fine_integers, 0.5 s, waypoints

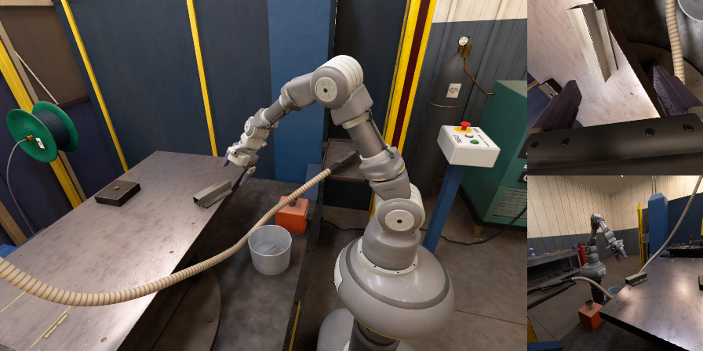R 577 -172 463, 50 -6 -86, -79 36 -49, 94. Camera 179 644 983, 28 -81 -52, -95 -29 -6
57735,-17240,46254,-15047,22432,-4784,9357

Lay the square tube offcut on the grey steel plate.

55503,-16156,47315,-14782,22373,-6389,9400
